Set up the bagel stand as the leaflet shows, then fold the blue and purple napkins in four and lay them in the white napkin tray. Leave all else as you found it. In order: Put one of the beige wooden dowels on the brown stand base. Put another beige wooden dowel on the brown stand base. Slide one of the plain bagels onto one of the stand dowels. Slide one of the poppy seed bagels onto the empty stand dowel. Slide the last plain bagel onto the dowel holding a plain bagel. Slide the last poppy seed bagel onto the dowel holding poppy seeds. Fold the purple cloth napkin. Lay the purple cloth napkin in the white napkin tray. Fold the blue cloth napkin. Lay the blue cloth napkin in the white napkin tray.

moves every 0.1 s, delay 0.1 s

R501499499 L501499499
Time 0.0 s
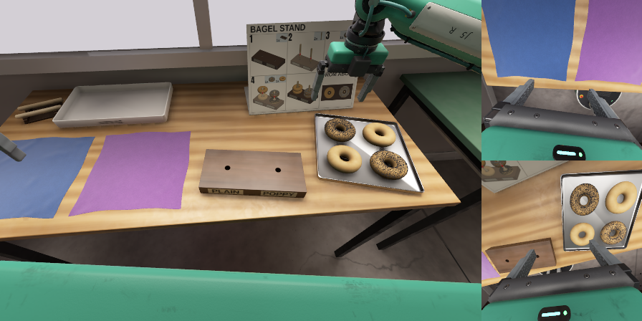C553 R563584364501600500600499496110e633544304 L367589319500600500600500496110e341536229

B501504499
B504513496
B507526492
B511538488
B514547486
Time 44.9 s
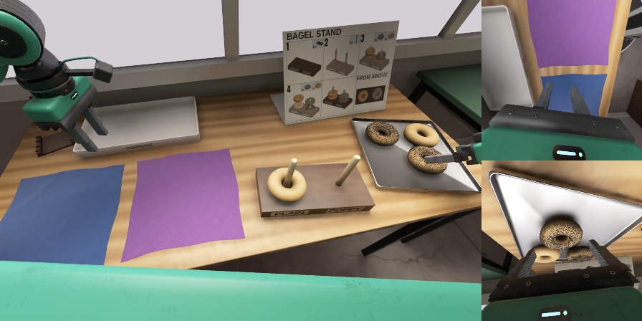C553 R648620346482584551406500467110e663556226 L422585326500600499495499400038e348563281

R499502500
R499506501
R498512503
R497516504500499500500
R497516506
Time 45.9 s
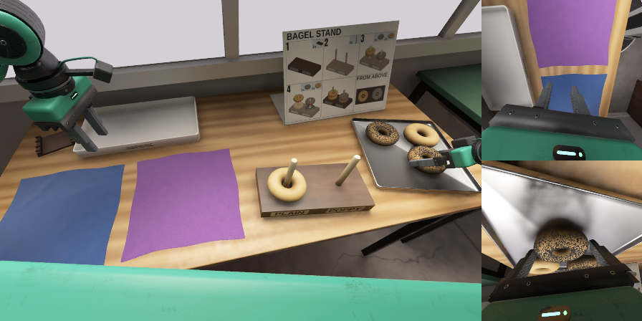C553 R646631351481584551406500466110e663558233 L422585326500600499495499400038e348563281

hold
hold
R500498499500500500496
hold
hold
R499499500500500499496
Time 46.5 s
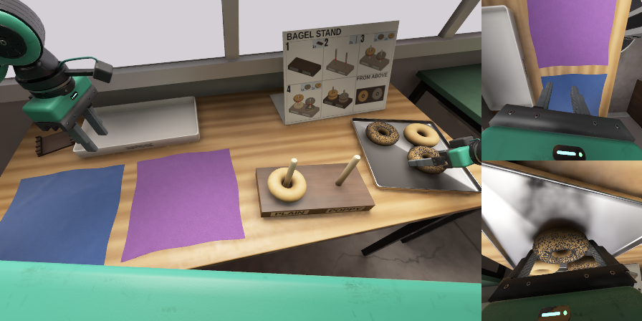C553 R646631352481584551406500466106e663558234 L422585326500600499495499400038e348563281

hold
R499499499500500500496
hold
R500499499500500500496
hold
hold
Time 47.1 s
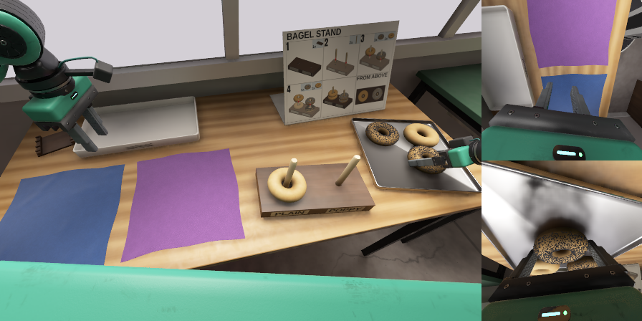C553 R646631352482584551406500466103e663558234 L422585326500600499495499400038e348563281

R499493499
R496485498500498500500
R487474496501494500506
R476466492501489500500
R463463488500482500500
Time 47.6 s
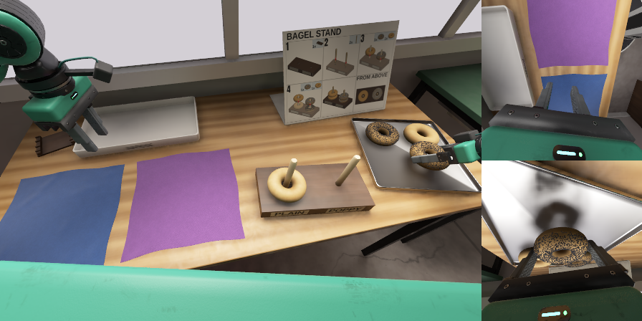C553 R642624350479584550408500460102e663558232 L422585326500600499495499400038e348563281

R453463486500477500500
R449464484500476500500
R448463483500475501500
R448463483500474501500
R448463483500474501500
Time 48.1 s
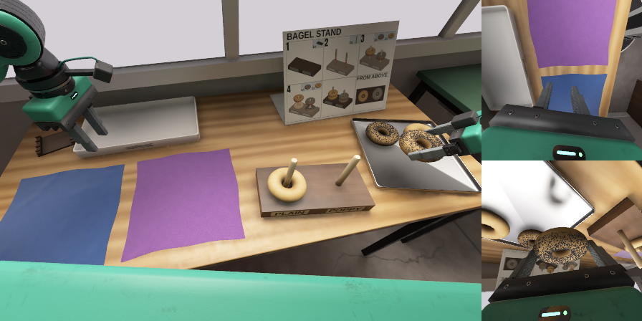C553 R616604342459584537434501425102e663557231 L422585326500600499495499400038e348563281

R449463483499475501500
R448465482499475500500
R448472481500475500500
R448481481500475501500e496496533 Le500500501
R448494481500475501500
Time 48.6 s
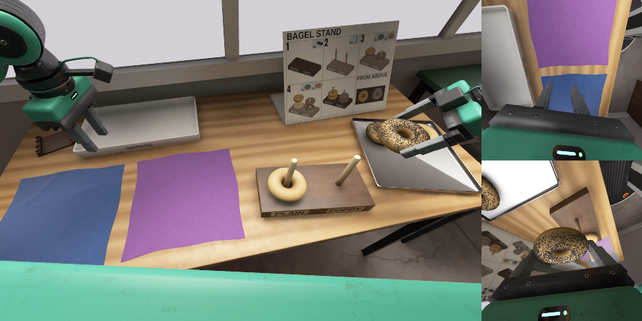C553 R588587332448584514476501403102e663557243 L422585326500600499495499400038e348563281

R450504482500477500500
R462508486500483501500
R476506491500490501500
R489502495500495501500
R497500497
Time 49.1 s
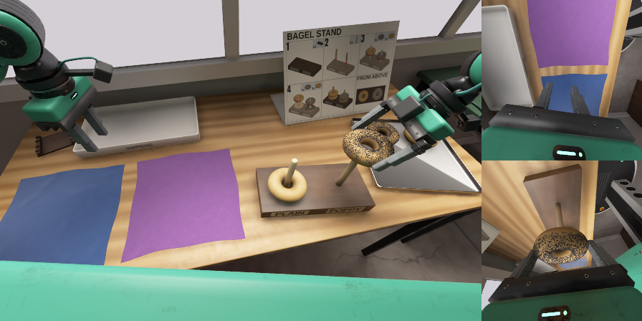C553 R568589325445584496508500400102e660557258 L422585326500600499495499400038e348563281

R500499499500500500500
hold
R500499499
R499502498
R498507498
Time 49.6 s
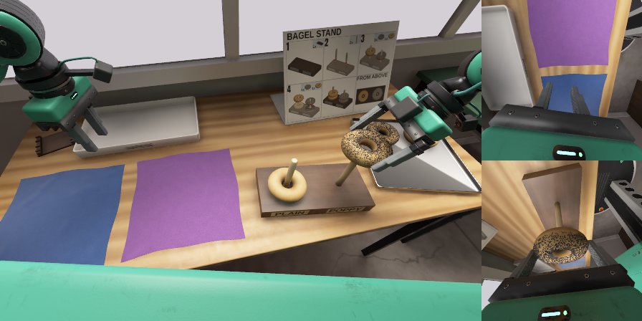C553 R568589325445584496508500400102e660557259 L422585326500600499495499400038e348563281

R497518498
R498529498
R499538498
R500543498
R500543499e499507502
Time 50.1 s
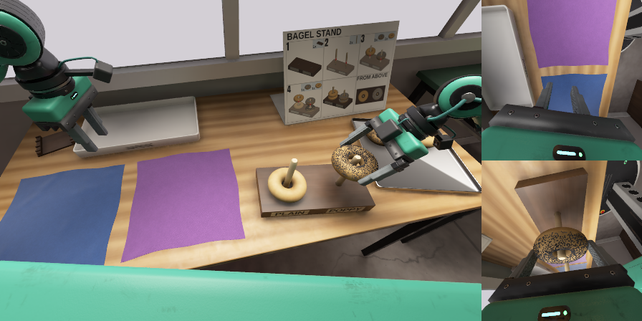C553 R567604324445583495508500400102e660560258 L422585326500600499495499400038e348563281

R500539499e498506504
R500531499
R500522499
R500512499
R500506499
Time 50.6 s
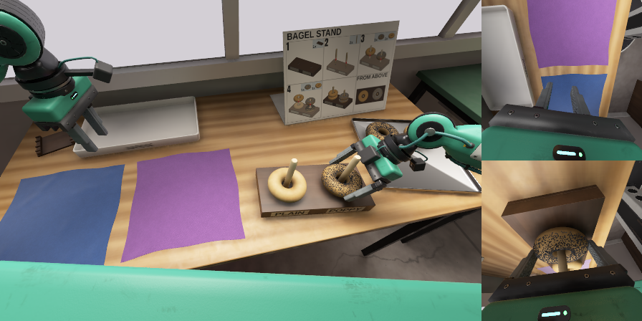C553 R567622324445583496508500400102e660563259 L422585326500600499495499400038e348563281

hold
R500500499
hold
hold
R500500499500500500510
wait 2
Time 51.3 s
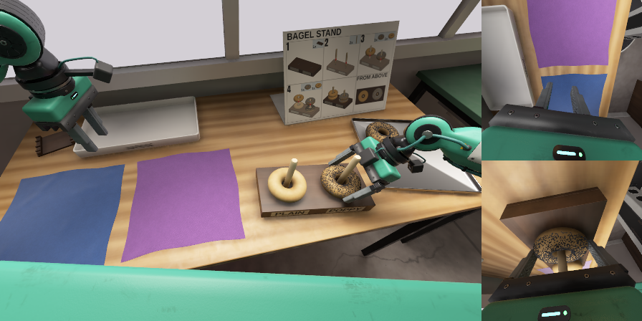C553 R567623325445583496508500400110e660564259 L422585326500600499495499400038e348563281

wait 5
R501500499
hold
hold
hold
R503493499
R509487501500501500500
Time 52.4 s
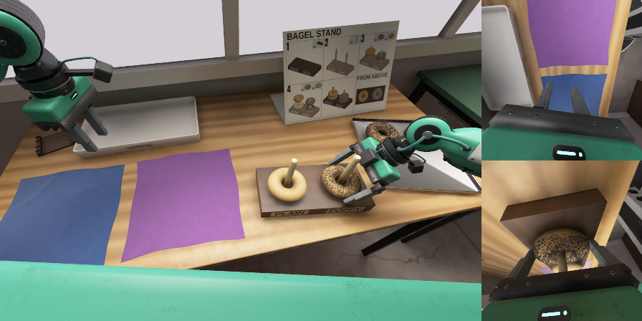C553 R567624324445583496508500400110e660564259 L422585326500600499495499400038e348563281

R520483507500506499500
R532482514500511499500
R543487521500517500500
R552492527500522500500
R556494531500524500500
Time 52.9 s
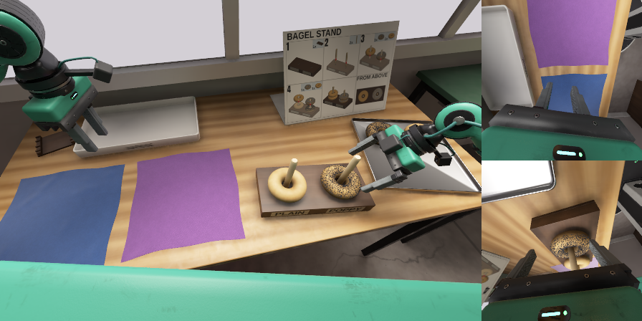C553 R584616332446584507487500401110e662560248 L422585326500600499495499400038e348563281

R556495531500525500500
R557496531500525499500
R558496531501525499500
R557496531501526499500
R558497530500526499500
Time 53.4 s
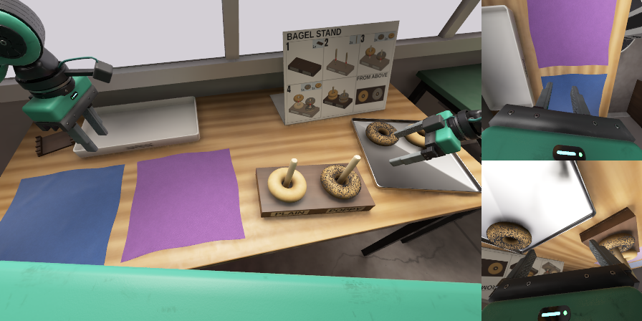C553 R612614349454584529447500415110e663559243 L422585326500600499495499400038e348563281

R557501530500525500500
R556506530500525499500e499500512
R553512528500524499500e499500515
R549515525501522499500
R537513518501517499500
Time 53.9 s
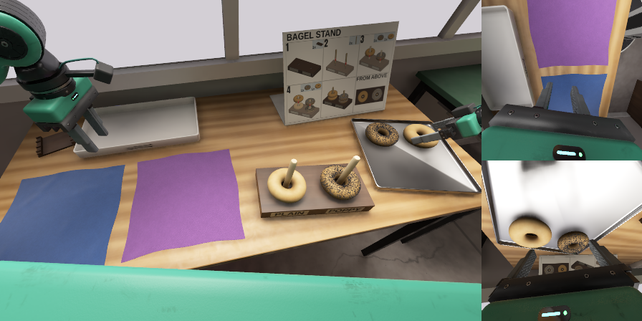C553 R647617367474584547412499453110e662560248 L422585326500600499495499400038e348563281

R523509511500511499500
R510504505500506499500
hold
hold
hold
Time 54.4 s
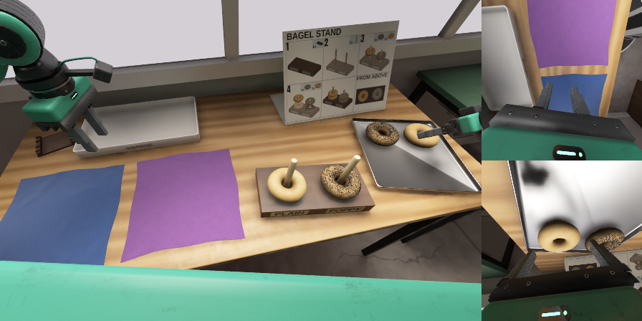C553 R656621371482584551406500467110e662561251 L422585326500600499495499400038e348563281

hold
R499499500
hold
hold
R499498499
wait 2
R500503501
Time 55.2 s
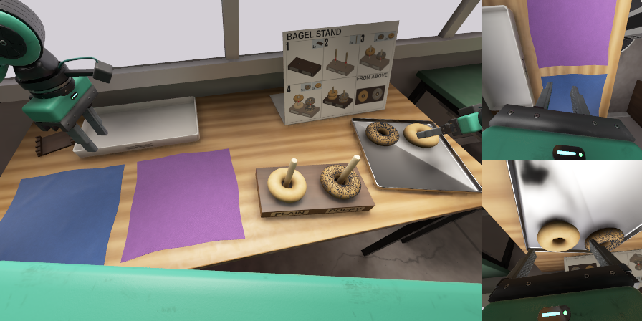C553 R656621372482584551406500467110e662561251 L422585326500600499495499400038e348563281

R501508503
R501514506501500500500
R500518508
R499517508
R499513508
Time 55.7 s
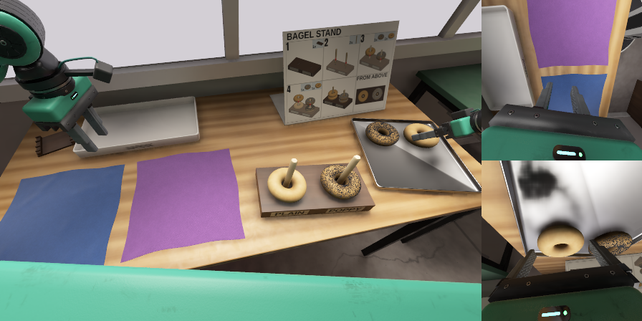C553 R656628375482584551406500467110e660563255 L422585326500600499495499400038e348563281

R497508506
R498504503
R499501501
R499499500
hold
